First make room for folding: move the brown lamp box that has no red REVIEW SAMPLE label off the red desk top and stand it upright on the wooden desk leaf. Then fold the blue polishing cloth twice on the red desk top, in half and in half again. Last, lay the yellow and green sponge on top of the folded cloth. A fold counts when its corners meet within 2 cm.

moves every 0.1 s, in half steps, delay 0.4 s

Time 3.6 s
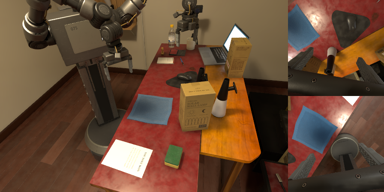C539 R462619440500600500412500453110e404515445 L554607495500600500588500547110e539521554

hold
R496500499 L503510503496504496500
R490500496500502500500e490502487 L506526506487510490500
R483498492500506500500e484502479 L508542508482514484500
R479498490500506500500e482500476 L510550510476518482500
R473500487500508500500e479498479 L510552510473520479500
R467502484500508500500e476496479 L510554510473520479500
R465500482500510500500 L510554510475518477500
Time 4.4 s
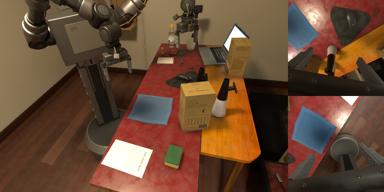C539 R460619439500600500411500454110e403515444 L555611496504600494590498543110e540523557

R463498480500510500500 L510552510476518479500
R466500483500510500500 L508546508479516482500
R473500487500508500500 L506532506483512486500
R479500490500506500500 L504524504486510489500e500586542
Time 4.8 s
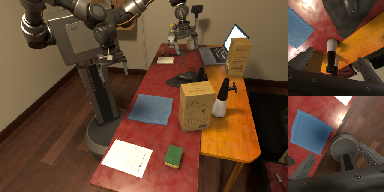C539 R454619436500600500409500459110e398514439 L557622498517595475595491531110e545537572

R482500490500506500500 L501522499487510490500
R477500489500506500500 L500520494487512487500
R469500483500508500500 L500520492484516484500
R463500480500510500500 L499518487489518480500
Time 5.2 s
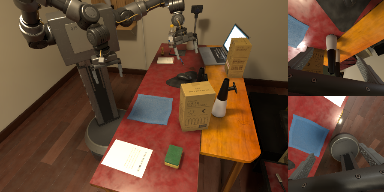C539 R448618433500600500406500465110e393513436 L559630499525588459596484523110e549559586

R460498480500510500500 L497510477501520479500e514552486
R466500483500510500500 L493502470513518482500
R477500486 L496496473514512486500
R484500490500504503500 L499494482510508490500
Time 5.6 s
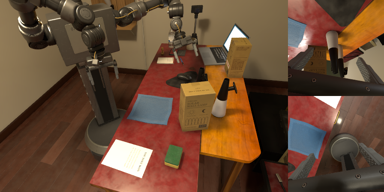C539 R443619430500600500405500470110e389512434 L559635498528581448596476515110e546562592

R486500494499504501500e489504489 L496494484507506493500e514554455
R487500496500504500500e487506484 L494492486507506493500e514530455
R489500494500504500500e486506486 L493490482507506493500e514508455
R487500493500504500500e486504489 L494492480507506493500e513488459
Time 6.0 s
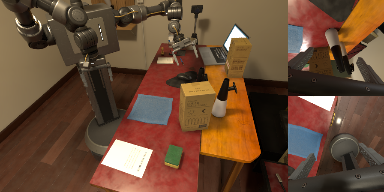C539 R437619426500600500403500476110e383512431 L558635492532580450593464502110e550578587

R487500493 L497492480507506493500e511476460
R487500493500504500500 L497490480507506493500e511466460
R486500494e496500499 L494490480508506492500e510464462
R486500494500504500500e489500494 L496490482508508492500e508464463
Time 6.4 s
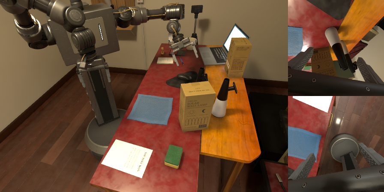C539 R434619425500600500402500479110e381512428 L557634489534581452591459495110e553585578

R486500494500504500500 L494490480508508492500e506468463
R484500493500504500500 L494490480508508492500e504466462
R479498487500506500500e476506484 L490488467513512490500e506448438
R469500483500508500500e462514473 L489482452520516486500e501428411
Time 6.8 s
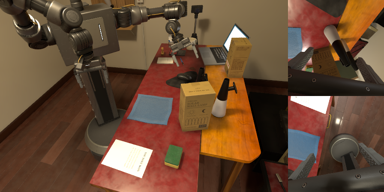C539 R432619424500600500402500481110e378512427 L556632485536582455588454489110e556579570

R462500479500510500500e459512473 L486478441524520482500e494418393
R458502477500512500500e456512476 L484480439527522479500e484420388
R459500479500512500500e455514475 L483482443527522482500e476426394
R460498483500510500500e456514476 L486480443527522482500e466426395
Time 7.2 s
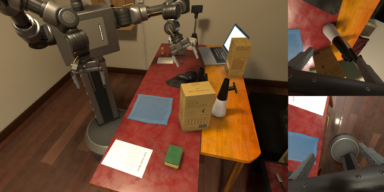C539 R428618422500600500401500485110e375513425 L555630479539582459584450478110e557571561

R462500482500510500500e459508484 L486482443525522483500e458428401
R460500480500512500500e459510484 L483484441525522483500e449430404
R459500479500512500500e456518479 L483486441527522484500e441434407
R459500479500512500500e456518482 L483488441528524486500e438446409
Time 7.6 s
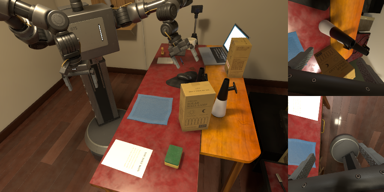C539 R419619417500600500400500493110e365516419 L552626466544584468571446456110e554555539

R462500479500510500500 L484490442528522486500e442466417
R462500482500510500500 L484490442528522486500e441476418
R462498482500510500500e460512492 L487492442528522486500e432476418
R460500480501512501500e458522486 L486492441527522487500e432482424
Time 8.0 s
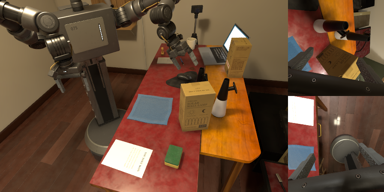C539 R411618413500600500400500501110e356519415 L549623454550584477556449435110e544540518

R460500480501512501500e459520487 L484492439528522489500e435494426
R462500479500512500500 L483494441530522490500
R466500483499510501500 L484496442530522490500
R469500486499508501500e467514496 L486500443530522490500
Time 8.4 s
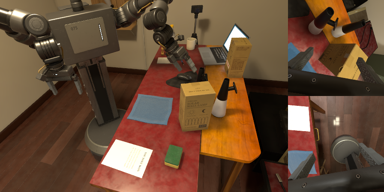C539 R404618409500600500400500508110e347521413 L547621442555582486540460417110e531534501

R475498489500506500500e467518493 L486498443531522492500
R477500489500506500500e473518493 L486500443531520492500
R482500490500506500500e483512494 L486498446525518492500
R487500493500504500500 L490500459521516493500
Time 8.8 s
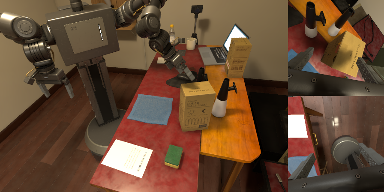C539 R396619405500600500401500517110e339524411 L543620429559581495523477405110e518534486

L496498479513510496500
L499500493
R501498501
hold
